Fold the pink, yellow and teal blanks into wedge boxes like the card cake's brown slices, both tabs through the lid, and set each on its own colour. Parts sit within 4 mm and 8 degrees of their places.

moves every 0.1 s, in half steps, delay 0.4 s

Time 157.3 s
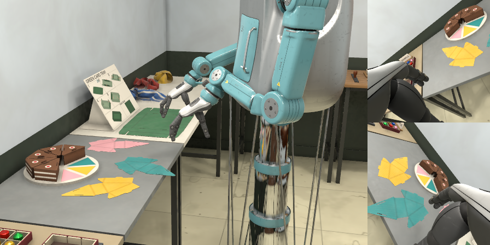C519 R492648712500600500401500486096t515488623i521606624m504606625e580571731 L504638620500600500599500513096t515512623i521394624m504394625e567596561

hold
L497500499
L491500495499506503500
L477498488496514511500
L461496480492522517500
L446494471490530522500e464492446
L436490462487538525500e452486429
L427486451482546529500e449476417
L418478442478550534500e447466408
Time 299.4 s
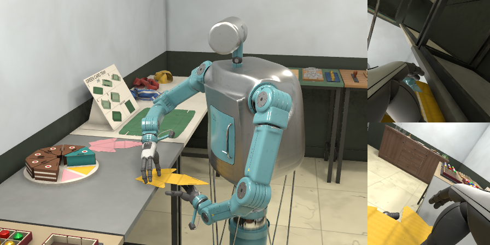C519 R469696664518594472470478407096t516493623i521606624m504606625e477652771 L485710672409466524476497403096t515528614i521379615m504379616e554678590

Rt499500500
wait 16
Rt499500500
hold
Rt499500500
Rt499500500
Rt499500500
Rt500500501
Rt500500501
Rt499500500
Rt500500499
hold
hold
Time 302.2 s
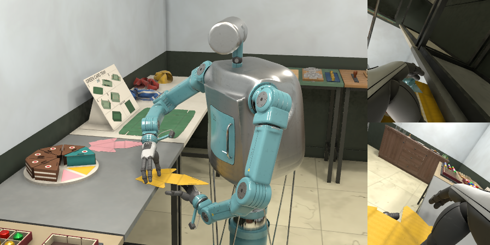C519 R469696664518594472470478407096t516493623i521606624m504606625e477652771 L485710673409466524476496403096t515528614i521379615m504379616e554678590

hold
L490482502
L482464503
L484458503
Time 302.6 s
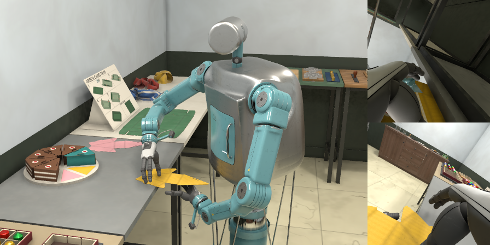C519 R469696664518594472470478407096t516492622i521606624m504606625e477652771 L485710673409466524476496403096t515528614i521379615m504379616e554678590

L492460501
R503512501 L494462501
L490462502
L485470505503502501500t499499500
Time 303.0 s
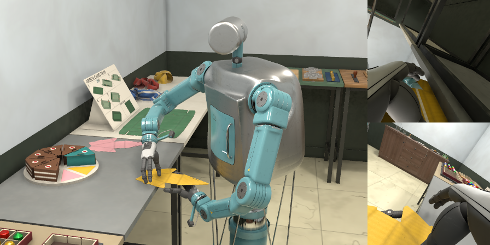C519 R469696664518594472470478407096t516492622i521606624m504606625e477652771 L483706673409466524476496403096t515528614i521379615m504379616e554677589

L478480505506502499500m499501500
L475494507508504499500t499499500
L476506506509504496500
L485508505i500502501
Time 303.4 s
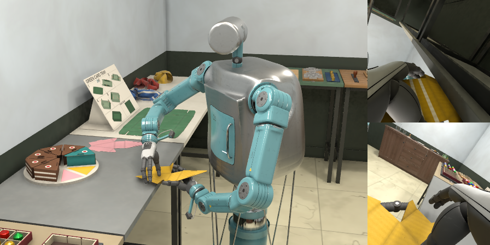C519 R469696664518594472470478407096t516493622i521606624m504606625e477652771 L482698673409466524476496403096t516528614i521379615m505378616e555676586

L496504502e490498502
R502510499 L516500497497498499500t503501500i500502501
L534498492495498498500
Rt499500500 L542512491497500493500
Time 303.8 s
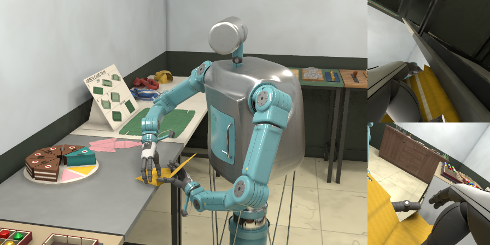C519 R469696664518594472470478407096t516493622i521606624m504606625e477652771 L478696674409466524474502404096t513527614i521378614m504379616e551675587

L535530491498500486500t501500500
L520544496498500479500t500499500i500499500
R501512502t499500501 L504546498496500476500t499500500
L490540502494498470500
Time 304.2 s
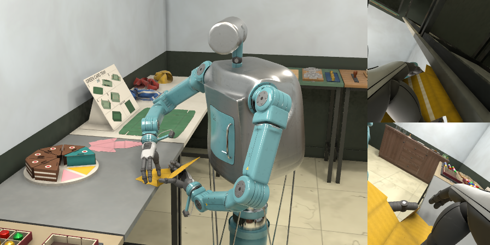C519 R469696664518594472470478407096t516492622i521606624m504606625e477652771 L479696674409467524474502403096t515527614i521379615m504379616e553675585

L478532505491498469500
L471518508491498469500
R503512501t499500500 L466506508493500473500
L479502507497500482500
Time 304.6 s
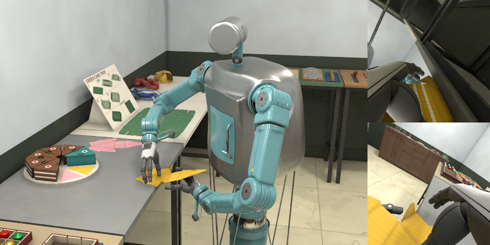C519 R469696664518594472470478407096t516492622i521606624m504606625e477652771 L485703673406478524474503403096t516526614i521379615m504379616e557675584

L490500502
hold
hold
hold
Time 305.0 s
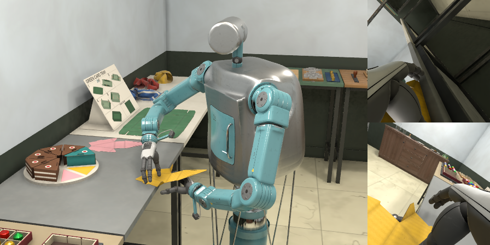C519 R469696664518594472470478407096t516493623i521606624m504606625e477652771 L480709674403500524476503403096t515528614i521379615m504379616e556676585

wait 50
L496490502
L494478502
L496470502
L497468499
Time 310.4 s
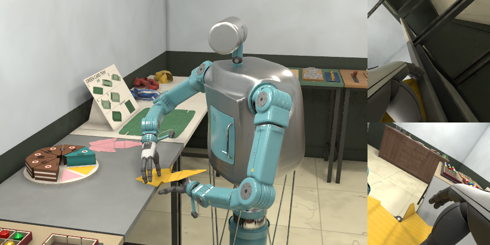C519 R469696664518594472470478407096t516492623i521606624m504606625e477652771 L478710674403505524477503403096t515528614i521379615m504379616e556676585

L497466499500502500500
L496466502
L496468502501502502500m499499500
L498474501
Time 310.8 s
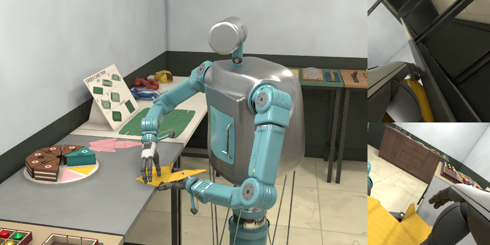C519 R469696664518594472470478407096t516492623i521606624m504606625e477652771 L478705674403506524476503403096t515528614i521379615m505379616e557676585

R501512502 L497484499500502500500t497499500
Lt496499500m499500500
hold
Lt496500500
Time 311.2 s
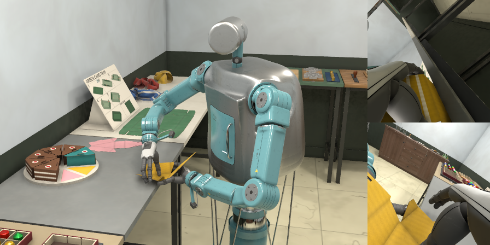C519 R469696664518594472470478407096t516492623i521606624m504606625e477652771 L478699675403505525475503403096t518528614i521379615m505378616e559676584

hold
Lt497500500m499501501
hold
hold
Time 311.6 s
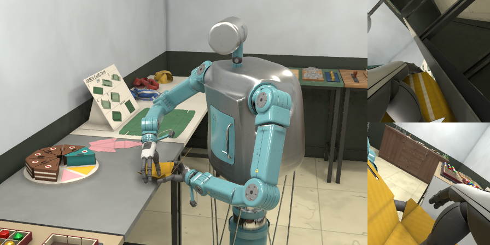C519 R469696664518594472470478407096t516492623i521606624m504606625e477652771 L478697674403505525475504403096t516527614i521379615m504378616e559675583

Lm499501500
hold
Lt497499500m499501500
hold
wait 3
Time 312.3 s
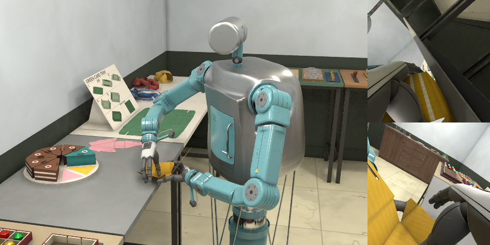C519 R469696664518594472470478407096t516492623i521606624m504606625e477652771 L478697674403505525475504403096t515528614i521379615m504378616e559675583

Lt498501499m500501500
hold
hold
hold
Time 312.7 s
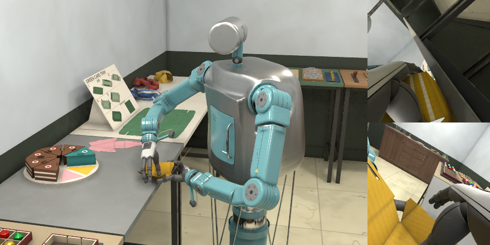C519 R469696664518594472470478407096t516492623i521606624m504606625e477652771 L478697674403505525475504403096t514527614i521379615m504379616e559675583

Lt501500500
Rt498501500
hold
hold
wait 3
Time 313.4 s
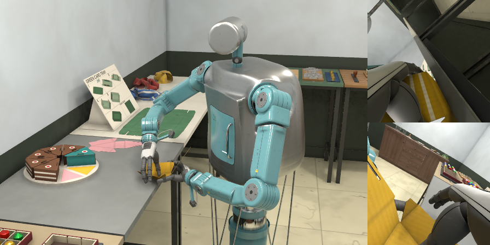C519 R469696664518594472470478407096t516492623i521606624m504606625e477652771 L478697674403505525475504403096t515528614i521379615m504379616e559675583

Lm501500500
Li500505503
L501498502i500511507
L503498503t500495503i500505502m500502501
L505498502t500484507i500509503m499506502
L506500499t500482508
Rt498501500 Lt499485506i500506502m500505502
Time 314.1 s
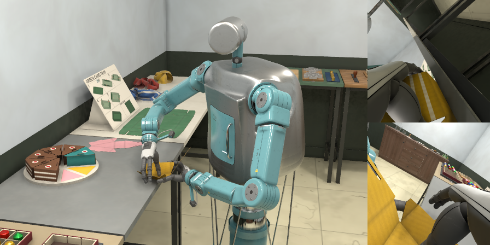C519 R469696664518594472470478407096t516492623i521606624m504606625e477652771 L478697674403505525475504403096t515528614i521381616m505379616e559675583

L503500501i500505502m500504502
L502500499t499493502i500507502
Lt499493502i499509503m500504502
R503508501 Lt499493502i499509503m500504502
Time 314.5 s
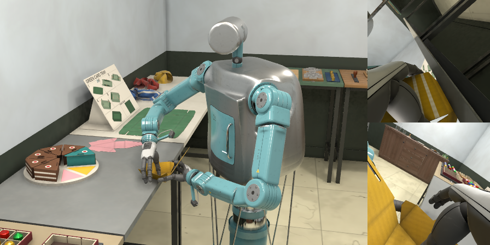C519 R469696664518594472470478407096t516492623i521606624m504606625e477652771 L479697674403505525475503403096t516520618i521390620m504383617e560675583

R500508500 L497502499t500492502i499511504m500505502
R491508504t499500500 L489502500t501491502i500511504m500505502
R481506506 L477500503t501487503i500516505m500511504
R474508509 L468500507t501486503i500514505m500509504
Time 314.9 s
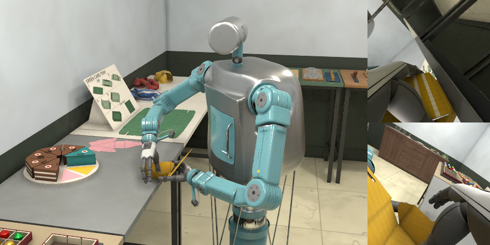C519 R469696664518594472470478407096t515492622i521606624m504606625e477652771 L479697675403505526475503403096t515510621i521394621m504387619e561676583

R467508510t500499500 L465502509t500493503i499509504m500504503
R464508513t501499500 L460502509500500500500t500497502i499506503m500498501e455492506
R464508513 L458502509t501499501i499506502m500495500
R466508512t501498500 L460500509t501498501i499507502m500494499
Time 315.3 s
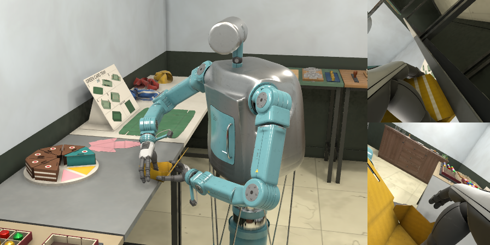C519 R466696664518594472470478407096t514494623i521606624m504606625e477652771 L477697675404505526474503403094t515506623i521398624m504397623e559676583

R472506510 L466500506t501498501i500505502
R483506507 L477500503t501498501i500505502m500499500
Rt501497499 Lt501498500i500504501
Lt501497501i500503501
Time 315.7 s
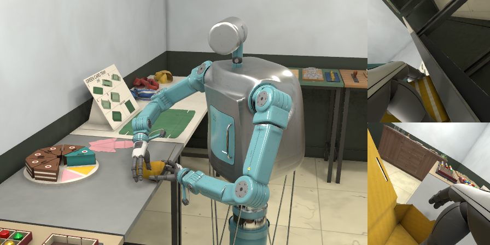C519 R460696666518594472470478407096t515495623i521606624m504606625e475649772 L471697677404505526474503403096t514513622i521393624m504396625e551675585

R500506500 Lt500498501m500499500
R500506500 Li500502501
Rt500499500
Li499501500
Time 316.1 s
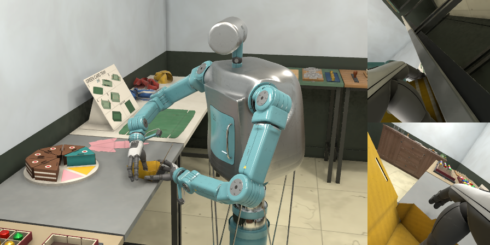C519 R456696667518594472470478407096t516494623i521606624m504606625e474648772 L466697678404505526474503403096t515515622i522393624m504393625e547674586

hold
hold
Rt499500500 Lt500496501
hold
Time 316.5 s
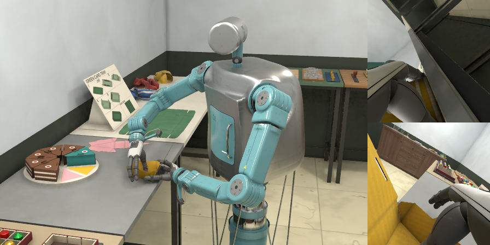C519 R456696667518594471470478407096t517493622i521606624m504606625e474648771 L466697678403505526474503403096t515519621i522393624m504391625e548674586

hold
hold
hold
Rt498500500 Li500500501
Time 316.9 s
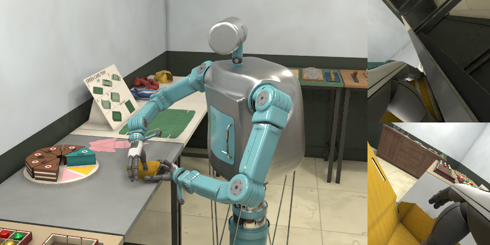C519 R456696667518594472470478407096t517493622i521606624m504606625e474648771 L466697678403505526475503403096t515517621i521393624m504391624e548674586

hold
hold
hold
hold
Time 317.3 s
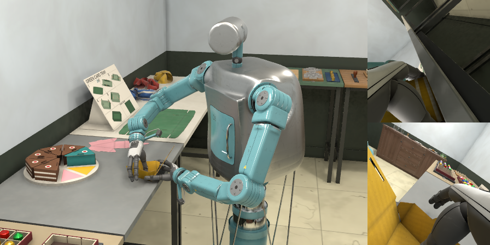C519 R456696667518594472470478407096t517493622i521606624m504606625e474648771 L466697678403505526474503403096t516515621i521394624m504391624e548674586

R501506502498500501500
hold
hold
Rt498500500
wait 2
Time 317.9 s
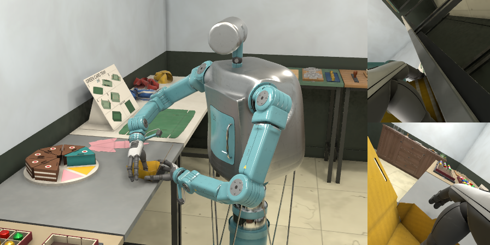C519 R456696667518594471470477407096t516493622i521606624m504606625e474648772 L466697678404505526474503403096t515515621i521392623m504391624e547674586

hold
Rt497500500
hold
hold
R500506500
hold
hold
hold
hold
hold
hold
hold
hold
hold
hold
hold
hold
hold
Rt497500500
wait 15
Rt497505502i500496502m500496501 L515504495i500501500
L535506491t500499500i500500501
Ri500497501m500497500 L552508488t500501499i500499499m500499499
Rt496504501 L561514485499498498500t500502499i500496498m500498499
L568528477497494497500t500505497i500493496m500495497
Rt496503500 L566536467491492495500t500506497i500492495m500494496
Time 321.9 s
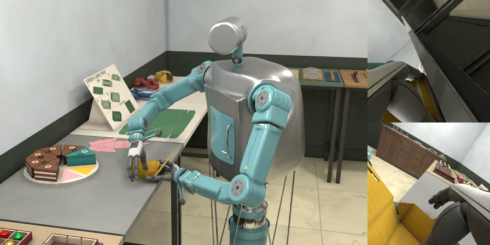C519 R456696667518594471470478407096t516494623i521604625m504605625e474648772 L468697678404505526474503403096t516515622i521394624m504391624e549674586

Rt496502499 L541526443489496490500i500494497
L506510419490500487500t500502499i500497498
L482498403491502484500
L475494402490504482500
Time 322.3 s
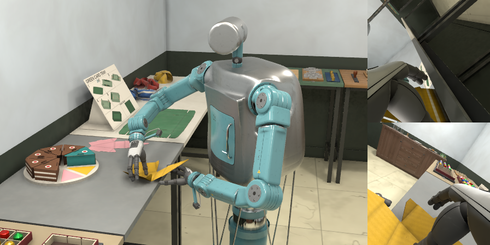C519 R456696667518594472470478407093t516495624i521602625m504603625e474648772 L482702673403507523477502403096t516518620i521389621m504388623e562676584

L472492405490506482500
L471488408490504482500
L467472425486502478500
L469452453483500470500
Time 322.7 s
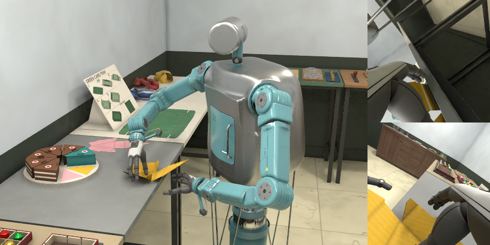C519 R456696667518594472470478407093t516495623i521602625m504603625e474648772 L484704659404517522477497403096t516521618i521385619m504385620e567669572

Rt496502500 L471434482483498466500e488472488
L471428499482496464500e477492503
L472428510480496463500e450488511
R500502500 L468432516480494465500e423476518
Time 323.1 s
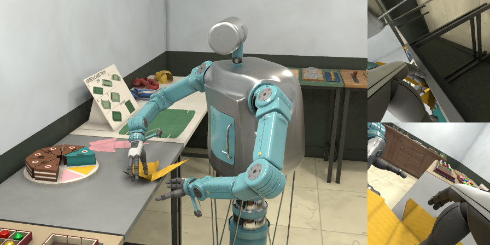C519 R456696667518594472470478407093t516495623i521602625m504603625e474648772 L479701640408532522474493404096t516521618i521385619m504384620e557649557

R498484501 L466450537484492468500
R494458501 L466470556485490471500
R490434502t501498501 L464482568487490475500
R485432511500500496500t503496501 L464490572489490479500
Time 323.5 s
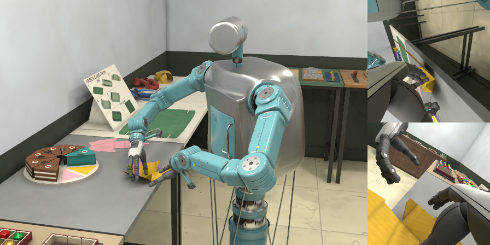C519 R456696667518594472470478407093t515495623i521602625m504603625e474648772 L472686638421560513474486405096t516521618i521385619m504384620e550644556

R467454525506498478500 L466496572491490480500
R448484542511496460500t502498500 L467504564491490480500
R439502550512494453500 L474524546492492482500
R443514549512494451500 L481542526494496485500
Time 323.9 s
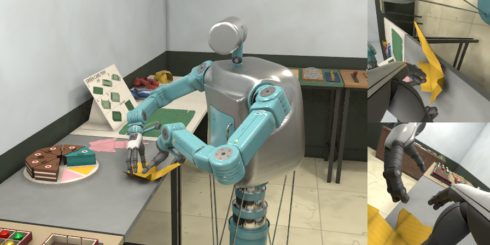C519 R454686668518594471470477407093t513495624i521602625m504603625e473645773 L465680650435576501477482404096t516521618i521385619m504384620e530642566

R454530540508496453500 L489550509498498490500
R466546528502496455500 L493544503499498494500
R480554515499498463500 L496526502
R493552505497500473500 L500510500499500498500
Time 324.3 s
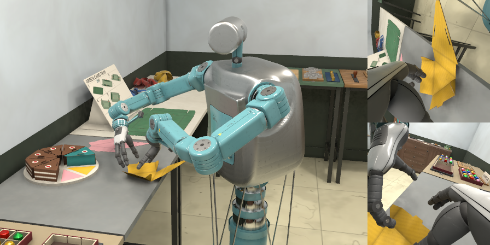C519 R444683677544587479469494405096t515492624i521602625m504603625e469641770 L459683661446584493480479404096t516521618i521385619m504384620e515641581

R498534501498500486500
R500514500
hold
hold
